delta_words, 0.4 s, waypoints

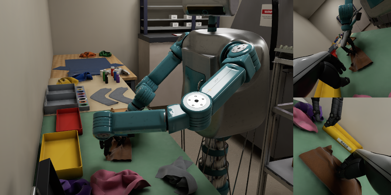R -111 555 1118, -2 100 0, -99 -2 -16, 0, tips 14 41 125, 20 51 126, 4 48 126. L -152 501 947, -7 97 25, 23 26 -94, 22, tips 15 -28 124, 21 -65 126, 4 -65 125. Base. Camera 589, 0 31 95, 100 0 0

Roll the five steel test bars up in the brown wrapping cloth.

R left 11 down 1 near 2 tipaway 0t502519493i499488495m501493496 Lt500500500i500500500m500500500 B500500500
